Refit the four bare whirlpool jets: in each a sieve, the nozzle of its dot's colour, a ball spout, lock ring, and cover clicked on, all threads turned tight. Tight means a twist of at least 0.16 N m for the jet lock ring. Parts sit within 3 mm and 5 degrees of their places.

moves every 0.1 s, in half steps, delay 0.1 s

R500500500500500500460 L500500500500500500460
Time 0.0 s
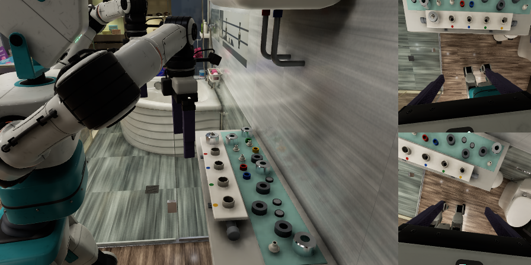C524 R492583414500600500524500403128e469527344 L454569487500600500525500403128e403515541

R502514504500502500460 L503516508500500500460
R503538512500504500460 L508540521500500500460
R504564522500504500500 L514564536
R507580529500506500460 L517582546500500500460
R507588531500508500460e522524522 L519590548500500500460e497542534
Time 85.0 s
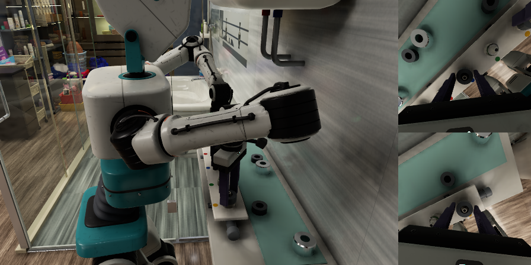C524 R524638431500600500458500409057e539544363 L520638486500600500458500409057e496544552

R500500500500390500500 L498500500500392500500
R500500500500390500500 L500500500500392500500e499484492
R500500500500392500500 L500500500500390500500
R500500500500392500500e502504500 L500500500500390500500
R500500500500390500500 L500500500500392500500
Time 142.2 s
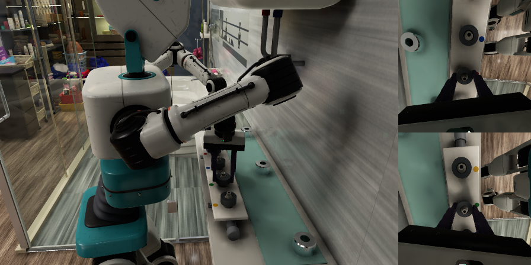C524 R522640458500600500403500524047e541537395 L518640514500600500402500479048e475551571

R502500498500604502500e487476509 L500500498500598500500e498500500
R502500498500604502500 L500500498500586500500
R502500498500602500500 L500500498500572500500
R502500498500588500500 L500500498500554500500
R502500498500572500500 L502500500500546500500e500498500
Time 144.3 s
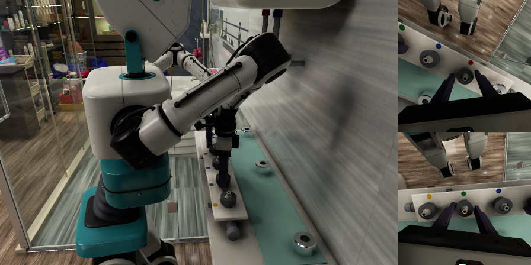C524 R522640458500600500516500599060e535528400 L518640513500600500436500577063e475552572

hold
hold
R500500500500460500500 L500500500500460500500
R500500500500418500500 L500500500500422500500e498494502
R502500500502404500500 L500500500500408500500
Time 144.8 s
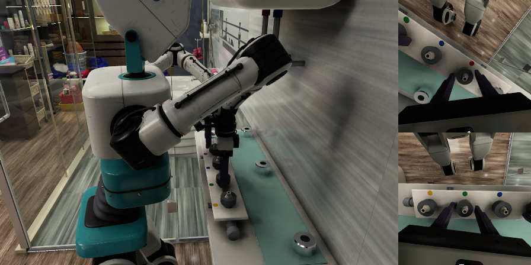C524 R522640458500600500496500600063e535529399 L518640513500600500422500563063e475552572

R500500500502404500500 L500500500500408500500
R498500500500402500500 L500500500500408500500e500494498
R500500500500402498500e509516493 L500500500500408500500
R502500500500404498500 L500500500500408500500
R500500500500404500500 L500500500500408500500
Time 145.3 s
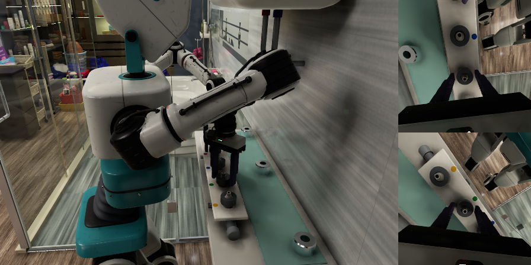C524 R522640458500600500419500558063e539535396 L518640513500600500402500481063e475550571

R500500500500402500500 L500500502500408500500
R500500500500402500500 L500500500500406500500e500494498
R500500500500404500500e507514495 L500500500500406500500
R500502500500404500500 L500500500500410500500
R500500500500402500500 L500500500500428500500
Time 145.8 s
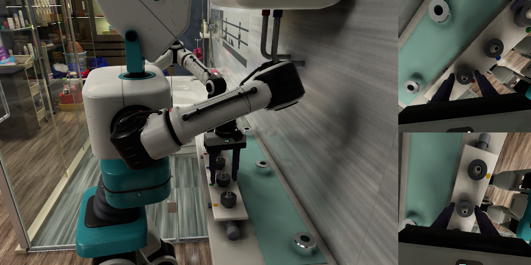C524 R522640458500600500404500471063e542540394 L518640514500600500452500412063e475550571

R500500500500406500500 L500496500500448500510
R500500500500424500500 L502468502500472500500
R500496500500446500509e500500498 L505442511500488500500
R500474500500472500500 L518442540500488500500
R506450505500490500500 L533458570500482500500e462492514
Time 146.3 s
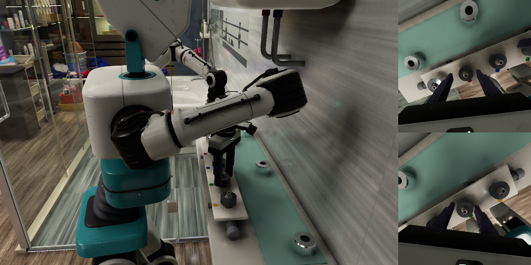C524 R522639458500600500445500417065e543544392 L519632516501600500485501401073e473548571

R526442523500490500500 L541486589500478502500e468504515
R548452543500482500500 L545512595500476502500e478518514
R564480559500476500500 L547532595500476500500e491522509
R570508563500474500500 L545542593502476500500e495520508
R572526564500474500500 L543544593502478498500e506520503
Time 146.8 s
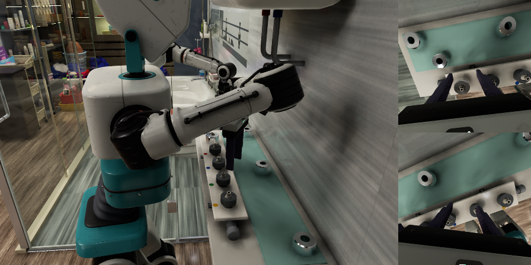C524 R533629468499600500459500409072e542541395 L531633540499600499506499400073e466550575

R572532564500474498500 L541546589502478498500
R570534563500472498500 L536540576502480498500
R570536563500472498500 L528530557500484498500
R572536564500474498500 L517516532
R570536561502474498500 L507504509502498500500
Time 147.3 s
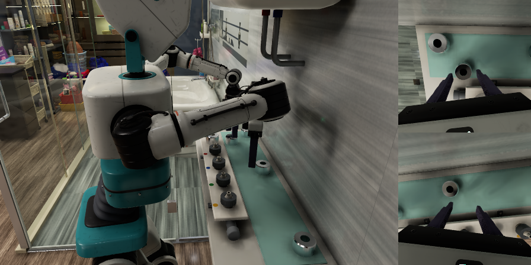C524 R552637486499600499483499401072e542554411 L540643560500600499524499403073e469555575

R559530552502478496500
R544524539500484496500
R526514523500490496500 L498500500
hold
hold
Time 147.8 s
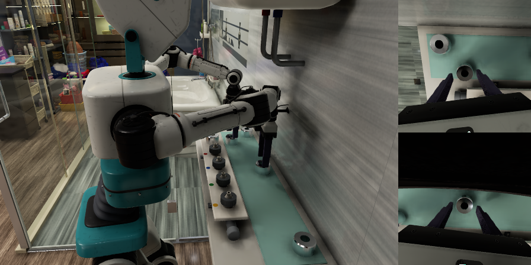C524 R564643496499600499499499400072e536564428 L540643560500600500524500403073e470555575

hold
hold
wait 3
R502500500
hold
hold
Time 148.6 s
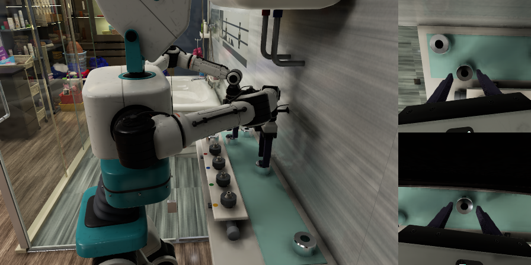C524 R564643496500600500499500400072e536564427 L540643560500600500524500403073e470555575

hold
R500500502
R500502502 L500502500
R500514500 L500514500
R500528500 L500528500
R500532500 L500534500
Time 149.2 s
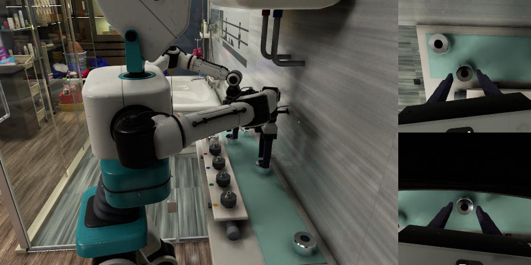C524 R564644496500600500499500400072e536565428 L540644560500600500524500403073e470556575

R500528500 L500530500
R498522500 L500522500
R500514500 L500514500
R500506500
R500502500
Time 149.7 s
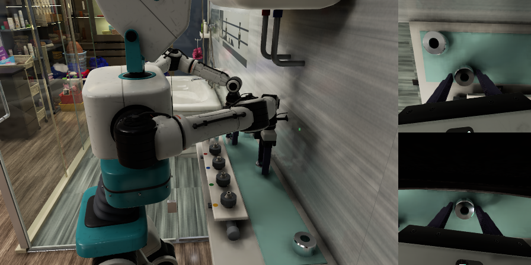C524 R564651496500600500499500400072e536569428 L540651560499600500524500403073e471559575

hold
R500500500500500500475 L500500500500500500474
hold
R500500500
hold
hold
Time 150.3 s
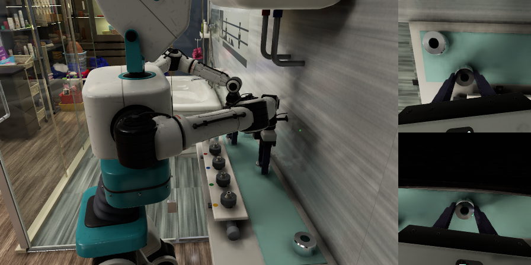C524 R564651496500600500499500400057e536569428 L540651560499600500524500403057e471559575

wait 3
R487480489 L498472496e492486501
R472460475 L495444489e484474502
R456448459 L486422476e480466502
R443448448 L480418462500500500500
R435452443e519444432 L474428443
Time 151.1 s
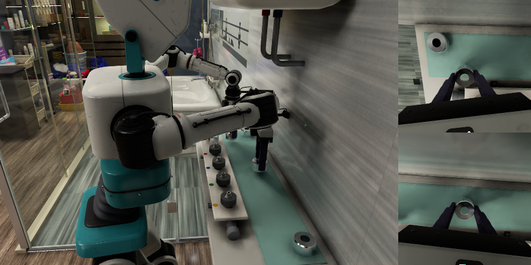C524 R559645491501600500499500400057e540562420 L539641557500600500524500403057e468554575

R434454441e513448435 L465442428
R432456439e506450438 L462458420
R432456439 L459472413
R432458439 L457482411
R432462439 L457488409
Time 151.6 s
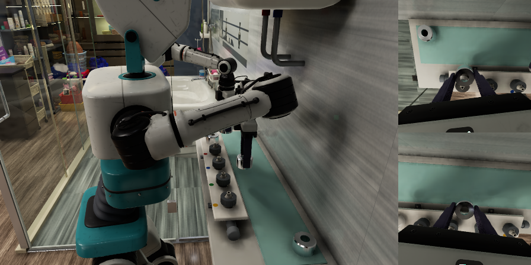C524 R541632475501600500499500400057e543547402 L529627538500600501524501403057e465548575

R430472439 L457496409e522480486
R434488441 L461504414e528478483
R450516457 L470524437e528492485
R468536475500500504500 L482540462e523508492
R485528488 L491530485e512508497
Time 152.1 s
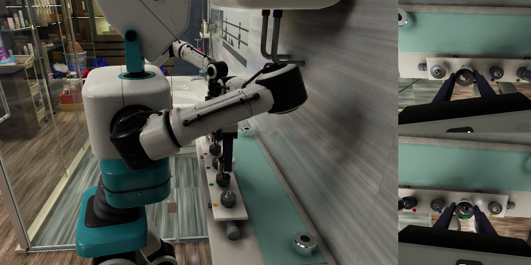C524 R524628460501600500499500400057e543541390 L519627515500600501524501403057e471543571

hold
L500500500
L500500500
hold
hold
hold
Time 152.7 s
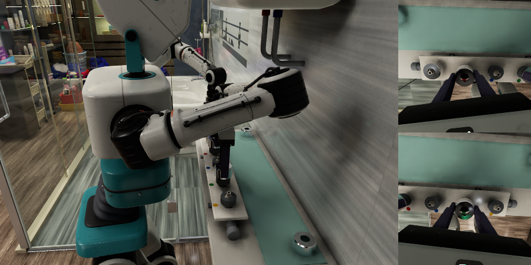C524 R522631458499600500499500400057e543543389 L518631513500600500524500403057e473544571

R502508500
R502516500
R502524500
R502528500
R500530500
R500530502
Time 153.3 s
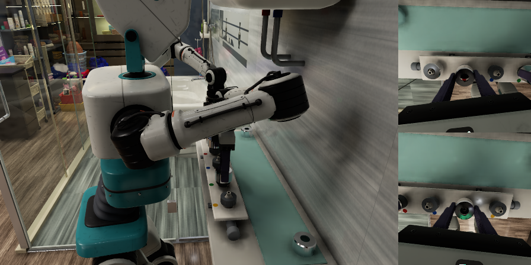C524 R522636458499600500499500400057e544545390 L518631513500600500524500403057e473544571

R500528500
R500524500
R500522500
R502526500
hold
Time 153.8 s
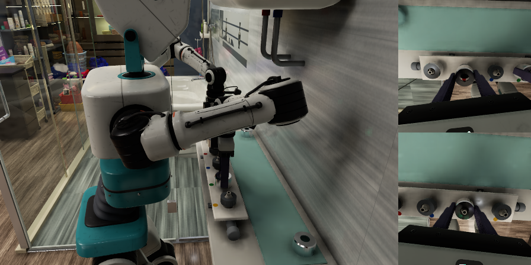C524 R522641458500600500499500400057e545548391 L518631513500600500524500403057e473544571

hold
R502516500
R502506500
R502504500
hold
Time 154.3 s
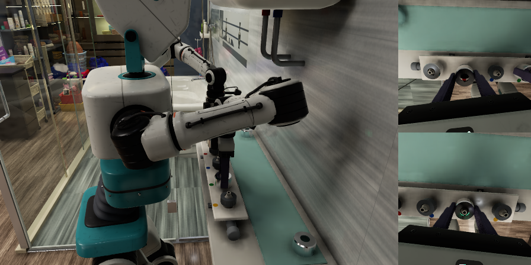C524 R522641458500600500499500400057e545548391 L518631513500600500524500403057e473545571

hold
hold
R500500500500500500500
hold
hold
hold
R500500500500500500515
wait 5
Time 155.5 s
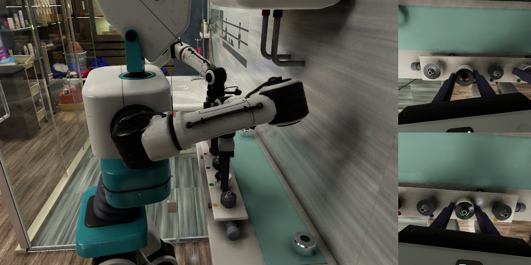C524 R522641458500600500499500400072e545548391 L518631513500600500524500403057e473544571

hold
hold
R502474500 L500508500
R504446496 L500516500
R516430480 L500524500
R532434459 L500528500
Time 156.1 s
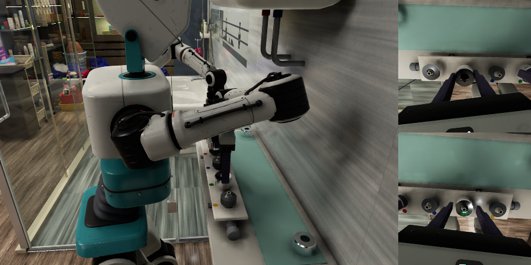C524 R523633458500600500499500400072e544545390 L518633513500600500524500403057e473545571

R548460439 L500530500
R558492425 L500528500
R564512420e487514414 L500528500
R564522420e484518422 L500524500
R562524422e481522426 L498520500
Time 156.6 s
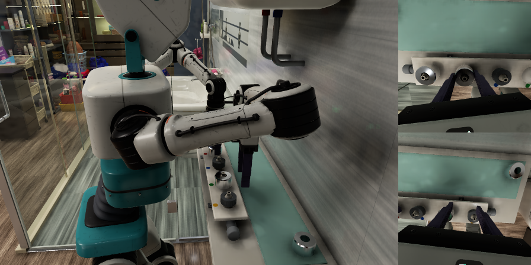C524 R538628439499600501499501400072e541544368 L518640514500600500524500403057e475549571

R562528422e479526430 L498524500
R564530422498502498500e476526435 L498526500
R566530424e476526441 L498524500
R566530424e475524447 L498516500
R564528424e476522455 L498506500
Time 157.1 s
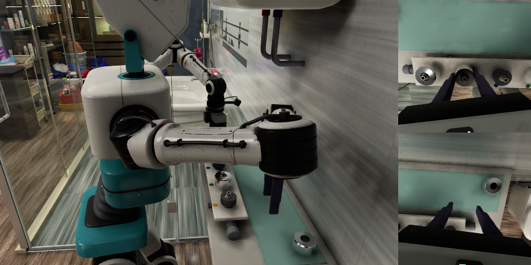C524 R554635418500600500498500400072e535551349 L518641514500600500524500403057e476549571

R564528424e478520462
R562526426e481516470 L498504500
R553522437
R539518452
R523510472
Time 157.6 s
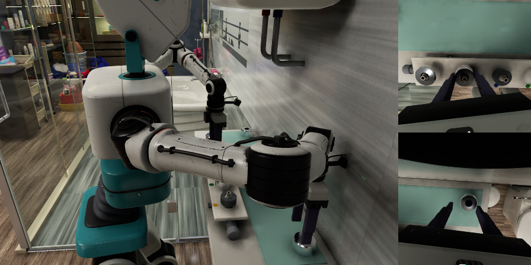C524 R570642399500600500498500400072e530557339 L518641514500600500524500403057e476549571

hold
hold
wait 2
L500500500500500500500
hold
hold
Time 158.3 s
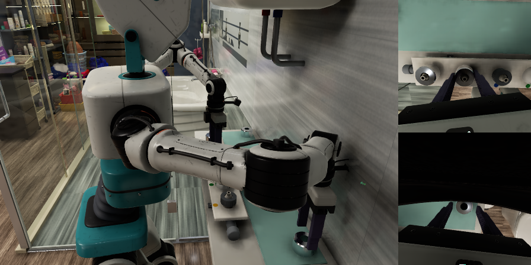C524 R572643397500600500498500400072e529557338 L518641514500600500524500403057e476549571

hold
L500500500500500500516
hold
hold
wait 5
R498516500 L500474500
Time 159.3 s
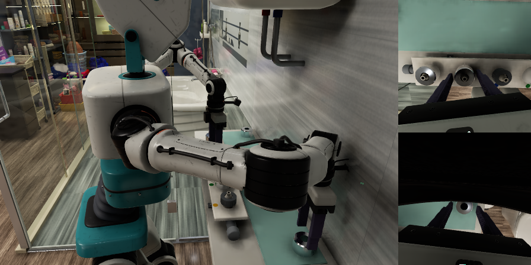C524 R572643397500600500498500400072e529557338 L518641514500600500524500403073e476549571

R498530502 L502446504
R498532502 L514432524
R500530500 L529436547
R500522500 L543460569
R500514500500500500475 L552488582e485506509
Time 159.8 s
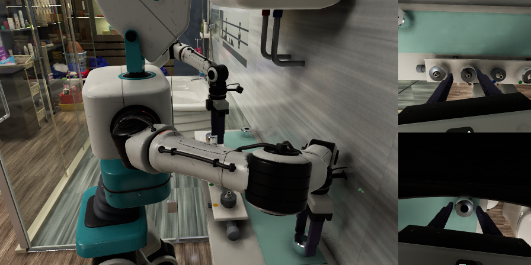C524 R571650397500600500498500400072e530560339 L521627519500600500524500403073e470546572

R500508500 L556508586e495512506
L556516586e502510502
L556522586
L554526586
L554530584
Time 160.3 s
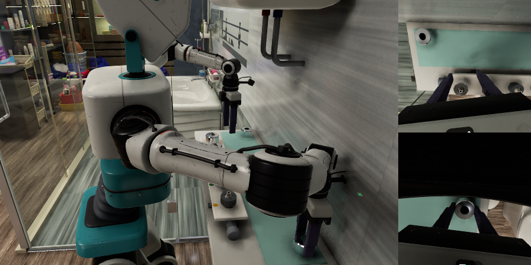C524 R571652397500600500498500400058e530561339 L534628539500600500524500403073e469548574

L556532584
L556532584
L556532582
L556532582
L554530580e551524473
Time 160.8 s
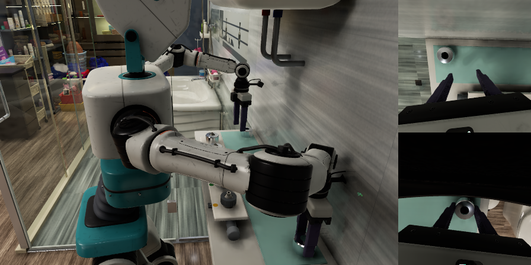C524 R571652397500600500498500400057e530561339 L550637565499600500524500403073e477555571

L545526569e551524471
L535520552e543524474
L521512528
hold
R500500500
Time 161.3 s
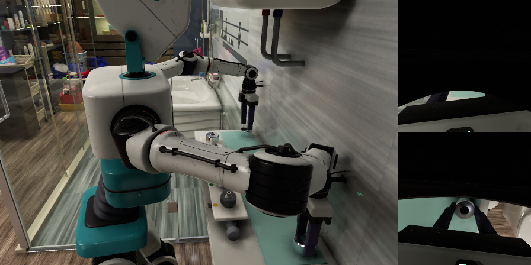C524 R571652397500600500498500400057e530560339 L560643581500600500524500403073e489561565

L500500500500500500500
hold
hold
hold
hold
hold
